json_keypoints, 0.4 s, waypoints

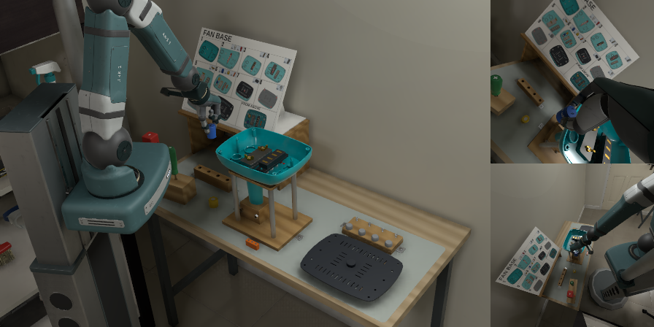R 194 395 327, -2 -5 -100, 36 93 -5, 10, tips 15 31 124, 15 66 125, 6 45 63. Base. Camera 659 -1098 1194, -20 82 -54, 98 19 -7
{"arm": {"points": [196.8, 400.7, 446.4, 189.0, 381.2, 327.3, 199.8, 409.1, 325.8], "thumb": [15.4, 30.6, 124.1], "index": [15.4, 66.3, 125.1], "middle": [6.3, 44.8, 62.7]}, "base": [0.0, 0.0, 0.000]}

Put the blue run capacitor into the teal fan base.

{"arm": {"points": [272.2, 382.6, 437.1, 262.7, 367.0, 318.1, 272.9, 384.1, 316.7], "thumb": [17.2, 50.3, 117.9], "index": [17.9, 47.0, 119.3]}}
